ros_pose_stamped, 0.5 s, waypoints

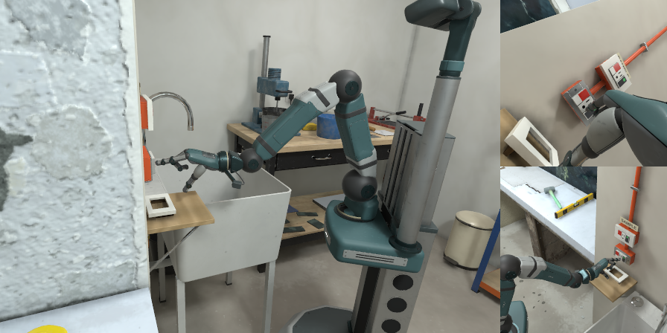R 631 228 101, 76 19 -62, 54 34 77, 72, tips 16 -13 123, 15 105 124, 6 43 74. Base. Camera 290 1027 437, 14 -93 -33, -98 -16 6
pose: {position: {x: 0.6313, y: 0.2280, z: 0.1011}, orientation: {x: 0.479, y: 0.761, z: 0.314, w: 0.304}}
gripper: {position: 0.0721}
thumb: {thumb_x: 0.0157, thumb_y: -0.0127, thumb_z: 0.1228}
index: {index_x: 0.0149, index_y: 0.1054, index_z: 0.1237}
middle: {middle_x: 0.0057, middle_y: 0.0433, middle_z: 0.0739}
base: {forward: 0.0000, left: 0.0000, turn_left: 0.000}

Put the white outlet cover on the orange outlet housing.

pose: {position: {x: 0.6290, y: 0.2390, z: 0.0500}, orientation: {x: 0.477, y: 0.846, z: 0.131, w: 0.200}}
gripper: {position: 0.0722}
thumb: {thumb_x: 0.0157, thumb_y: -0.0128, thumb_z: 0.1233}
index: {index_x: 0.0149, index_y: 0.1056, index_z: 0.1238}
middle: {middle_x: 0.0057, middle_y: 0.0433, middle_z: 0.0740}
base: {forward: 0.0003, left: 0.0000, turn_left: 0.000}
